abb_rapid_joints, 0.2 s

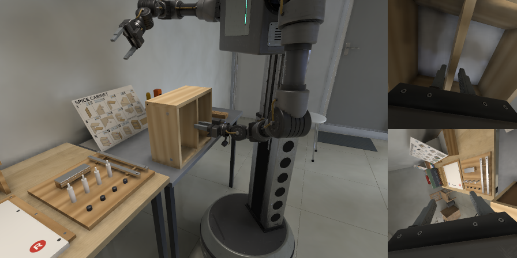R joints 97 52 -98 121 -34 -18 17, 582 -161 1248, 58 58 -58, -41 -40 -82, 80. L joints 3 13 -98 79 56 13 20, 271 -75 890, 72 -69 0, 69 72 0, 30. Torso joints 919. Base. Camera 524 823 1279, -23 -89 -40, -97 26 -3
T_ROB_R: MoveAbsJ [97.3,52.5,-98.2,121.3,-33.9,-17.7,16.6], vmax, fine, tool0;
T_ROB_R: g_MoveTo 80.0;
T_ROB_L: MoveAbsJ [3.1,12.9,-98.0,79.1,56.1,12.9,20.4], vmax, fine, tool0;
T_ROB_L: g_MoveTo 29.9;
Set_torso [918.9];
Set_base [0.0,0.0,0.0];

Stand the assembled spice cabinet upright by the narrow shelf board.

T_ROB_R: MoveAbsJ [97.3,52.5,-98.2,121.4,-33.9,-17.7,16.6], vmax, fine, tool0;
T_ROB_L: MoveAbsJ [4.9,9.7,-96.2,76.2,53.8,11.4,21.2], vmax, fine, tool0;
T_ROB_L: g_MoveTo 29.8;
Set_base [0.1,0.0,0.0];
